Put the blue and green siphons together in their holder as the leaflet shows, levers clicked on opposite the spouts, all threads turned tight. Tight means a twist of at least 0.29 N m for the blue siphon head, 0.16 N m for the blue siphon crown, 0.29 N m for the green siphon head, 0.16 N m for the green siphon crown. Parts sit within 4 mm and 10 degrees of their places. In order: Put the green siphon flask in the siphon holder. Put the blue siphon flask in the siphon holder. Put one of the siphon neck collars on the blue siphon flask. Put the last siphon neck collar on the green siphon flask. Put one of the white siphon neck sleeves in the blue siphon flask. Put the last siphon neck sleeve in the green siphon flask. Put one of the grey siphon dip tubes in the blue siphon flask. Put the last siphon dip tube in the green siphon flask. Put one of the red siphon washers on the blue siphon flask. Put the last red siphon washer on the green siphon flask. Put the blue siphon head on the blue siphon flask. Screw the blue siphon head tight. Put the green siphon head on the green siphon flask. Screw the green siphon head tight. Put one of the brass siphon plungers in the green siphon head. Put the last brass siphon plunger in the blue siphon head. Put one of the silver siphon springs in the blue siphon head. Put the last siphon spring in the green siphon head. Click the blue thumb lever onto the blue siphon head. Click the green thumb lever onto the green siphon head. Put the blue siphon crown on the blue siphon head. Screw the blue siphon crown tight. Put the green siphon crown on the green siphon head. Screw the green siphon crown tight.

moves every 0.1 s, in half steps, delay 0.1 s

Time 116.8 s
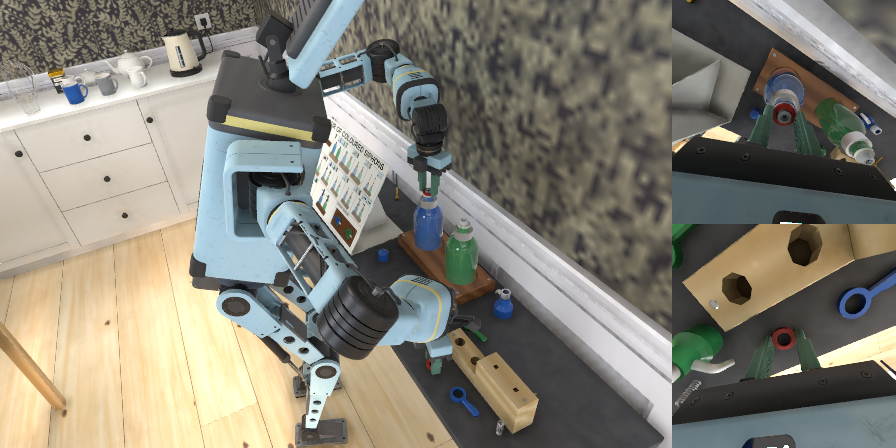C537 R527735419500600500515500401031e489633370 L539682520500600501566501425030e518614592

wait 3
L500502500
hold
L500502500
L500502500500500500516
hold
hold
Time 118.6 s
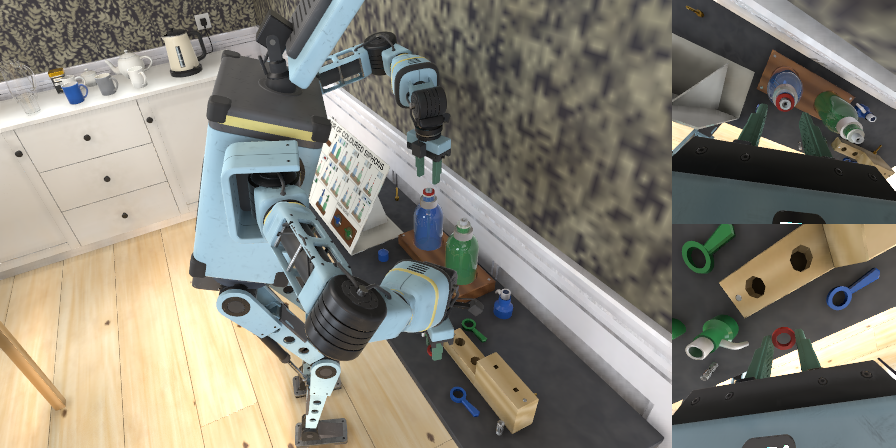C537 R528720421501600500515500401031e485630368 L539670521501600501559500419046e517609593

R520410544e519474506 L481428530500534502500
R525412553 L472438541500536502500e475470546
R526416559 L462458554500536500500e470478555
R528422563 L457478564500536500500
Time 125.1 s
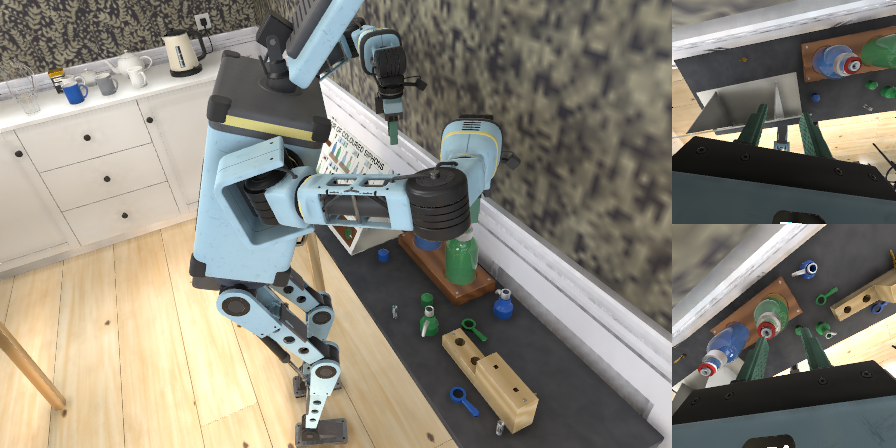C537 R557670474501600499502499400046e524610404 L519655550500600500502500400046e498604624

R507490456500512502500
R505494474
hold
hold
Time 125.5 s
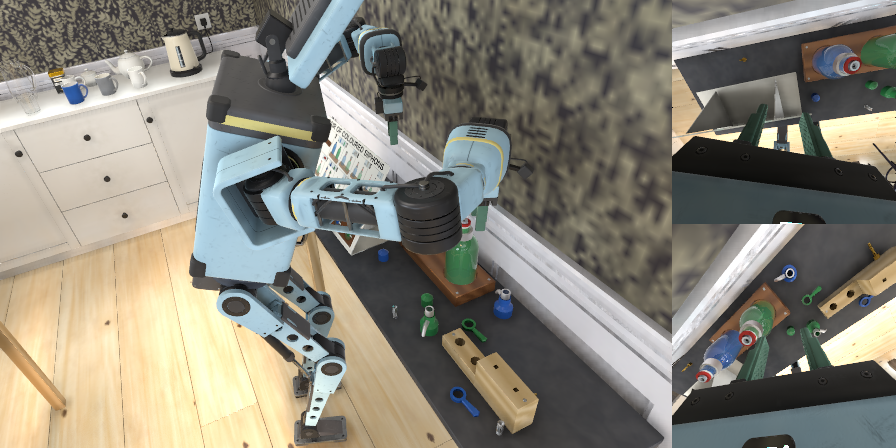C537 R558667464500600500493500400046e519609397 L519655550500600500502500400046e498604624

R500500500
hold
B500500501
B496496506
B488489515
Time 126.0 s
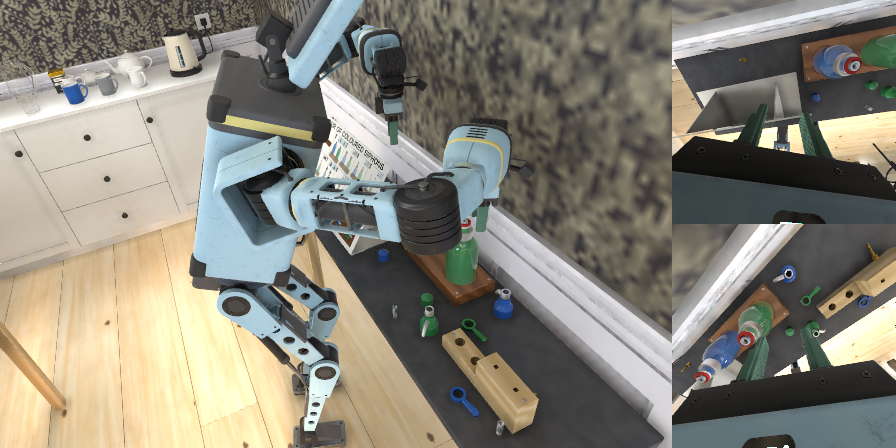C537 R558667464500600500493500400046e519609397 L519655550500600500502500400046e498604624

B479482526
L493496495500500500500 B472475535
B466469542
B463466546
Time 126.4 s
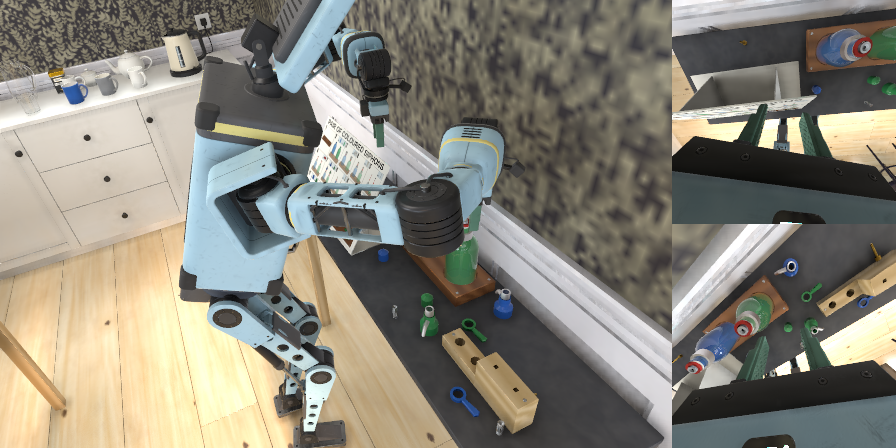C537 R553667465500600500502500400046e520609395 L506655548500600500510500401046e483604621

B462465548
B463466548
B466468545
B471473538
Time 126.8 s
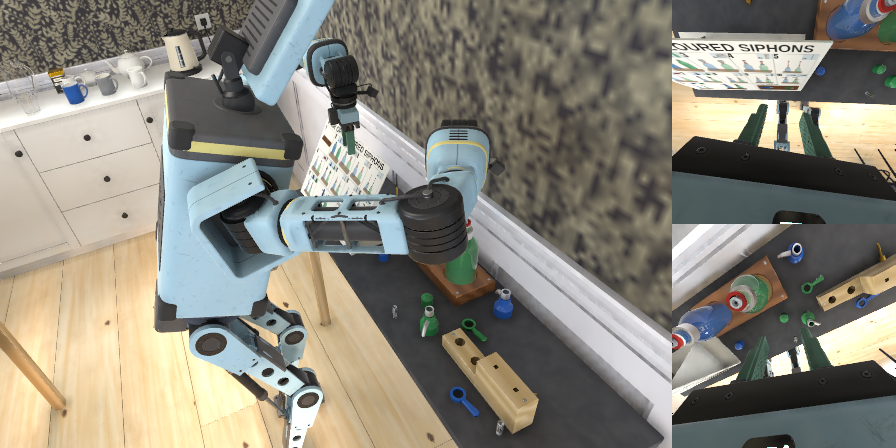C537 R543667465500600500516500401046e521609392 L485655541500600500524500403046e452604610

B477479529
B484486520
L503502503 B492494510
hold
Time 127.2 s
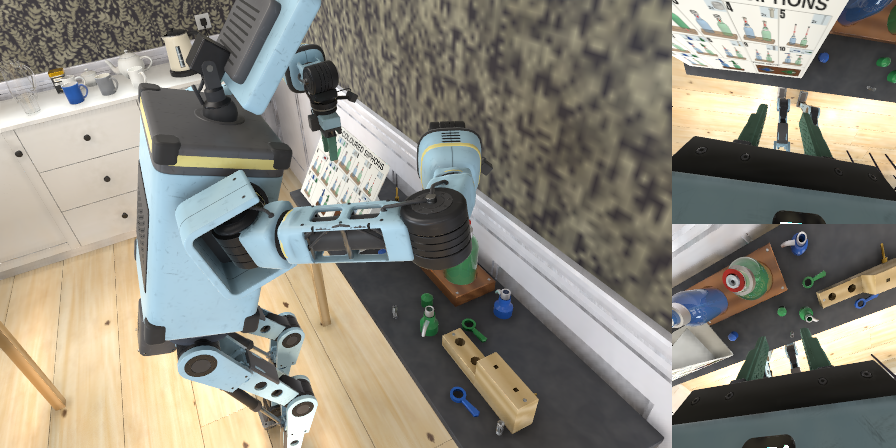C537 R538667465500600500524500403046e521609390 L474655535500600500532500405046e433604600

hold
hold
hold
hold
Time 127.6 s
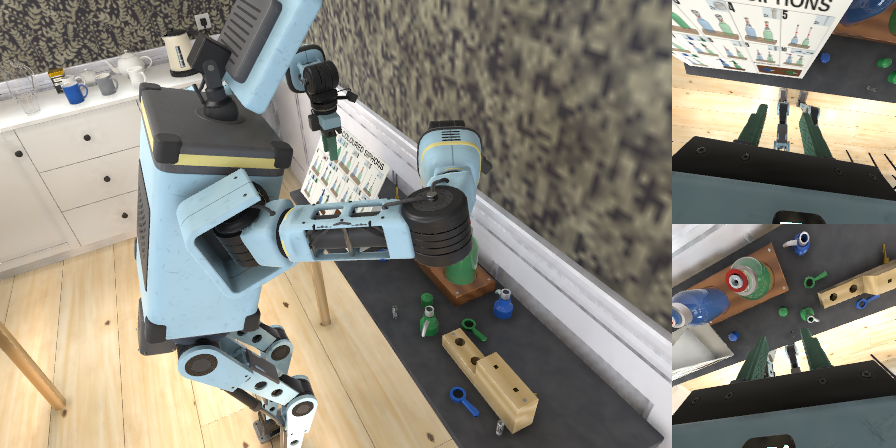C537 R538668466500600500524500403046e522609390 L474655536500600500532500405046e432604600

hold
hold
R513504495500504500500
R528510486499512502500
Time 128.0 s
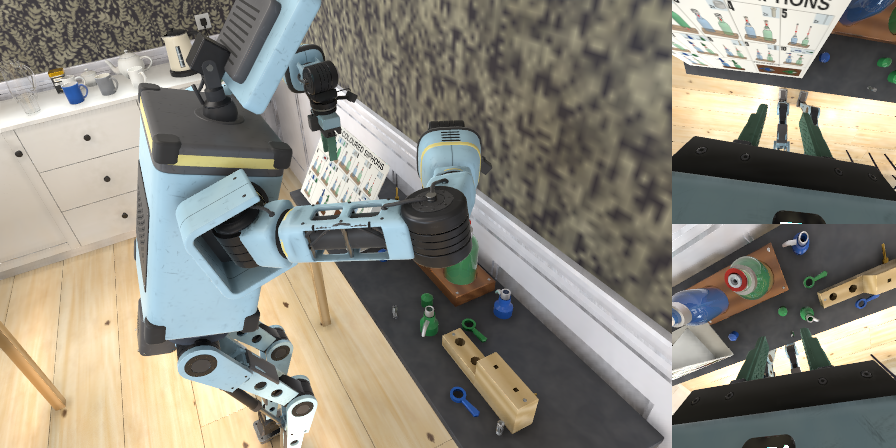C537 R538667465500600500524500403046e521609390 L474655536500600500532500405046e432604600

R547516477499534508500
R560520472499556513519
R567524471501568513500
R567524472503574514500e502514501
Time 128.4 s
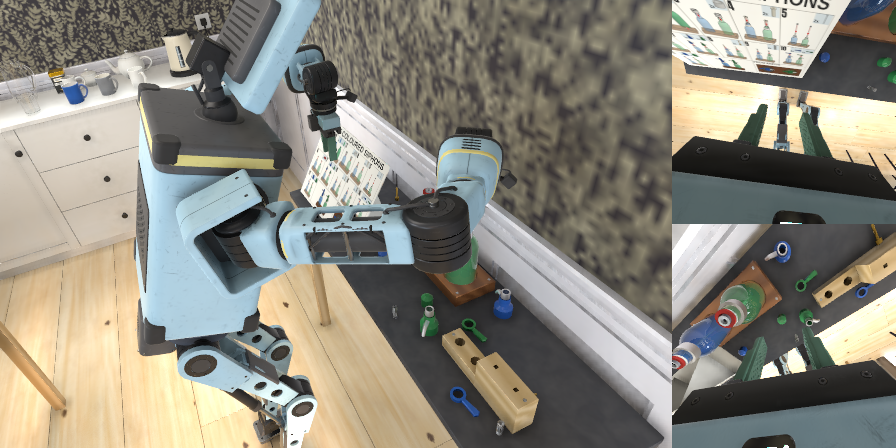C537 R549671461493600500494500400058e522612390 L474655536500600500532500405046e432604600

R565526472505576513500e501514498
R563528475506576511500e504522502
R561540476508576512500e503526499
R556550481510576511500e502532496
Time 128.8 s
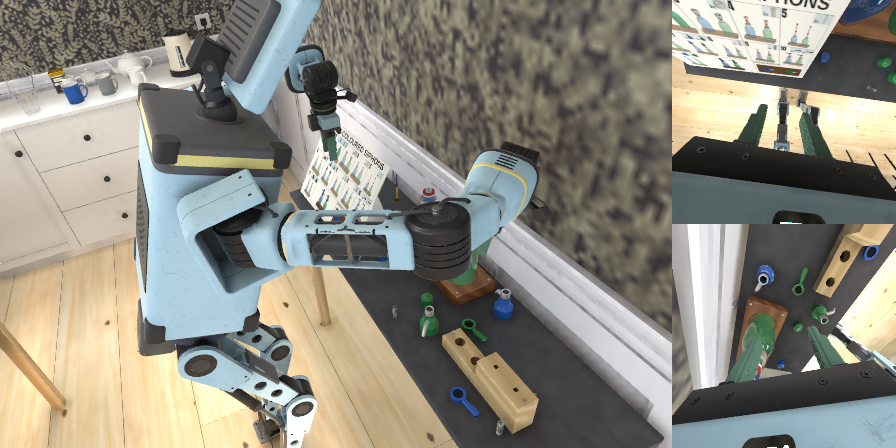C537 R563677455485598510441500419065e522616390 L474655536500600500532500405046e432604600

R548560484512576507500e499534488
R540566489513574506500e495534482
R532572492514574504500e491534476
R524576495514574502500e491534472
